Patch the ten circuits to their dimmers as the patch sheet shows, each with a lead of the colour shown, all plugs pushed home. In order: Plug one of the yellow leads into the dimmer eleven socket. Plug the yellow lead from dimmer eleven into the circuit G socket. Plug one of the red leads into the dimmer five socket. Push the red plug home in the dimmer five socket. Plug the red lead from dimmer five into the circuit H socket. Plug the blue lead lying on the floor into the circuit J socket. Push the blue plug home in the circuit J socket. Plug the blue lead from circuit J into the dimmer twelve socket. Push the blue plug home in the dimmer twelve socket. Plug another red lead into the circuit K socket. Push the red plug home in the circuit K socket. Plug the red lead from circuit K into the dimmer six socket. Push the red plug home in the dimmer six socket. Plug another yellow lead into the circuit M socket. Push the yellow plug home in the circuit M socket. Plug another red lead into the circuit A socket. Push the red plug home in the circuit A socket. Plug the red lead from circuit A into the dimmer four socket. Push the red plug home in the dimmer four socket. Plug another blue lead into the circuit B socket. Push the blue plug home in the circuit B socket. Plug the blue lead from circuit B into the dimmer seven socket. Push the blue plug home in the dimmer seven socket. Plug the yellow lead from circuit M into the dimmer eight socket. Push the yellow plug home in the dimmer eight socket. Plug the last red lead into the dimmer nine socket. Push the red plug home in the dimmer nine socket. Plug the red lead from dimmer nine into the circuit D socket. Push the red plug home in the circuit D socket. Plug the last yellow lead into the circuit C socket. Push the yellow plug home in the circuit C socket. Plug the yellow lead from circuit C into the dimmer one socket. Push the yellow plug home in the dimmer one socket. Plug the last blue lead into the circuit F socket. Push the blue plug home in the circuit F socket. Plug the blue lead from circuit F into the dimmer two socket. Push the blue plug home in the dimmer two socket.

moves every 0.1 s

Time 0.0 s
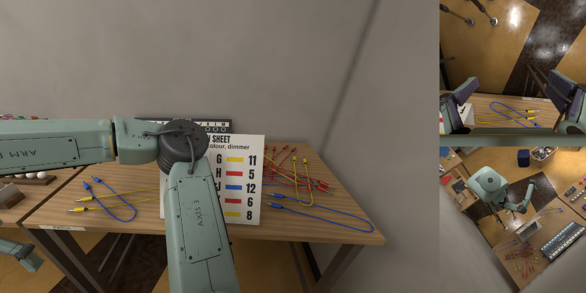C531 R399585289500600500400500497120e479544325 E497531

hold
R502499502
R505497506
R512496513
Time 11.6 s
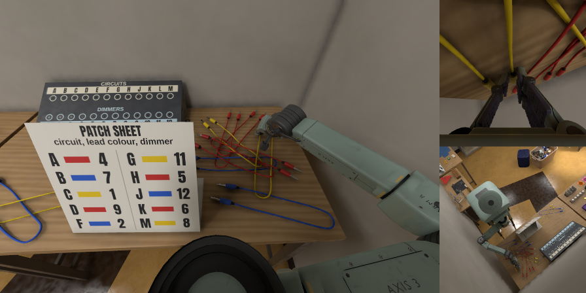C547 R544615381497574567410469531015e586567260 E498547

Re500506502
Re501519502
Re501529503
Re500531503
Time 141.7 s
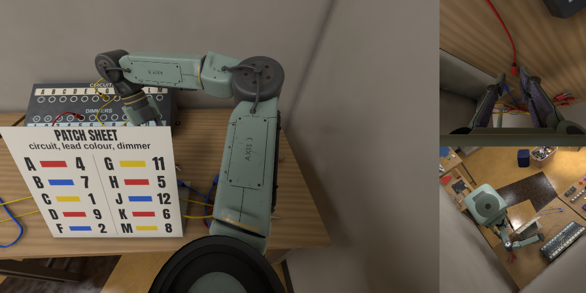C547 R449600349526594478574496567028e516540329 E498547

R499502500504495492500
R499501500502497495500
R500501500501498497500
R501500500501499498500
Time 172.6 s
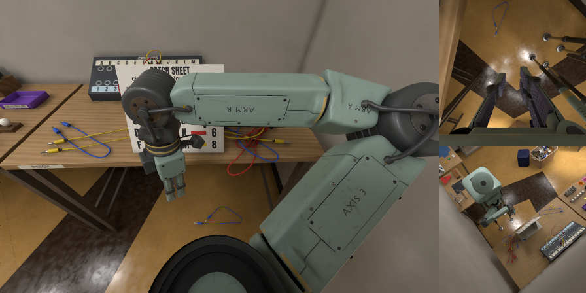C547 R469594305493600495552500414028e563538297 E498547

R500514500e500514500
R500517500e500517500
R500520500e500520500
R500523500e500521500
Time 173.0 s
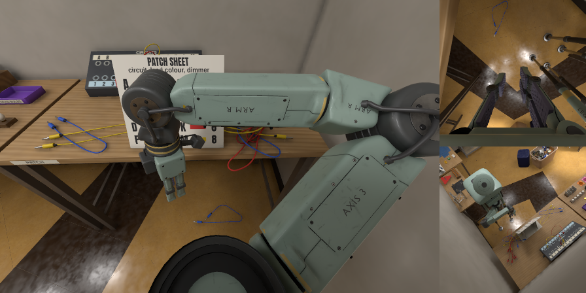C547 R469594305493600495552500414028e563538297 E498547

R500525500e500522500
R500525500e500522500
R500522500e500522500
R500522500e500522500
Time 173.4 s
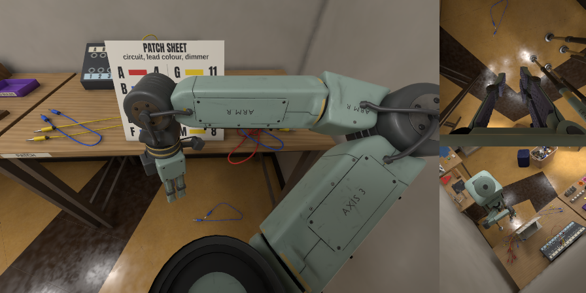C547 R469595305493600495552500414028e563539297 E498547

R500521500e500521500
R500521500e500521500
R500520500e500521500
R500521500e500521500
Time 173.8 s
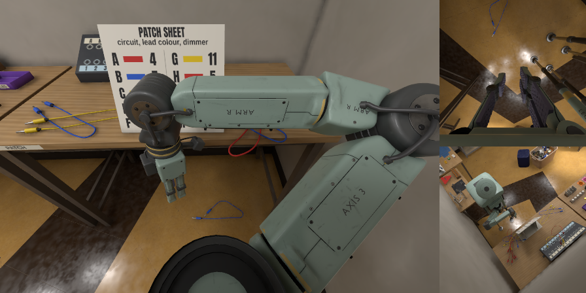C547 R469595305493600495552500414028e563538297 E498547

R499522500e500521500
R500522500e500522500
R500521500e500522500
R500521500e500521500
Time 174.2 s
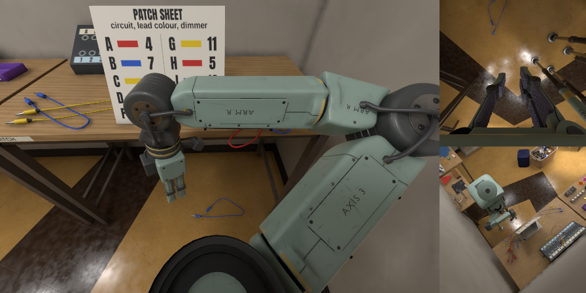C547 R469595305493600495552500414028e563538297 E498547

R500521500e500521500
R500521500e500521500
R500521500e500522500
R500522500e500522500
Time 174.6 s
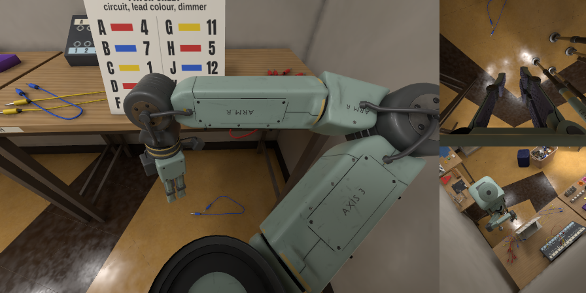C547 R469595305493600495552500414028e563538298 E498547

R500520500e500521500
R500522500e500521500
R500521500e500521500
R500521500e500521500
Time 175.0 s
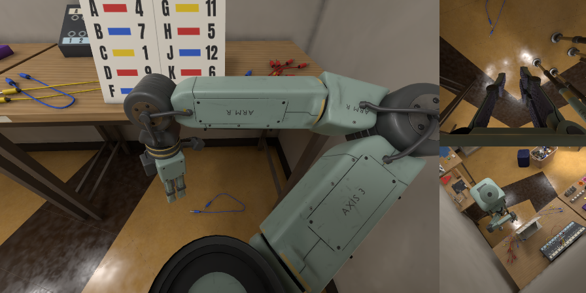C547 R469595305493600495552500414028e563538298 E498547

R500520500e500521500
R500521500e500521500
R500520500e500521500
R500521500e500521500
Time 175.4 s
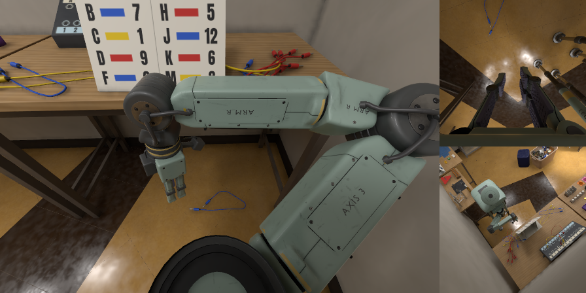C547 R469595305493600495552500414028e563539298 E498547

R500521500e500521500
R500521500e500521500
R500522500e500521500
R500521500e500520500
